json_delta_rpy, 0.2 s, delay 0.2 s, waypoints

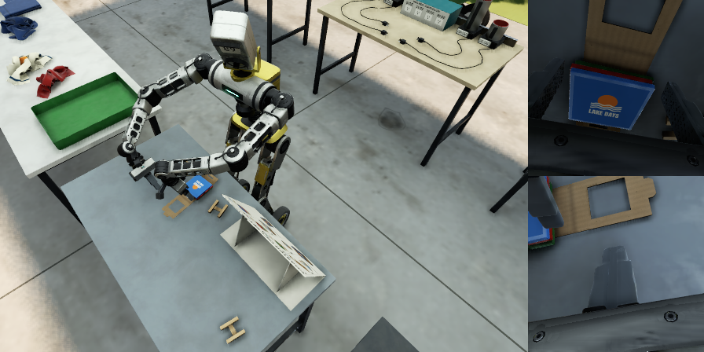R 539 -98 59, 2 72 -69, 100 -2 0, 0. L 484 14 61, -24 0 -97, -2 -100 0, 94. Base. Camera 902 823 1256, -47 -39 -79, -63 78 0

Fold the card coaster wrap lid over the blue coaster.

{"right": {"rotation": {"roll": -0.2, "pitch": 0.1, "yaw": 0.1}}, "left": {"position": {"x": 31.1, "y": -0.6, "z": 0.3}, "rotation": {"roll": -0.5, "pitch": -7.4, "yaw": 0.0}}, "base": {"forward": 0.1, "left": -0.1, "turn_left": 0.0}}
